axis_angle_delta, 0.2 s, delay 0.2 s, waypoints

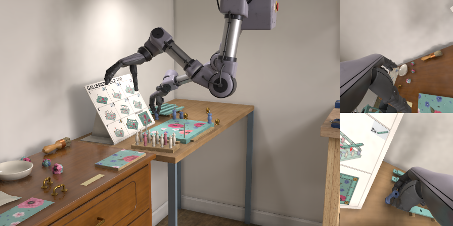R 559 -394 53, 0 0 -100, 86 -50 0, 13, tips 15 33 124, 22 63 125, 5 60 125, -12 41 58, -27 38 53. L 466 288 316, 12 34 -93, -88 -40 -26, 96, tips 15 12 123, 26 -105 124, 5 -106 125, -16 -106 122, -40 -102 103. Base. Camera -216 1869 604, 29 -93 -23, -96 -29 -1

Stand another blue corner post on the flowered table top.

right position: -0.4 -2.1 6.3; rotation: -0.32 0.95 0.04 0.5; gripper: 0.0; thumb: 0.2 1.4 -0.5; index: -0.1 -0.7 -0.2; middle: 0.0 -0.7 -0.3; ring: 0.0 0.0 -0.2; little: 0.0 0.2 -0.3
left position: 0.0 0.0 0.0
base: 0.0 0.0 0.0
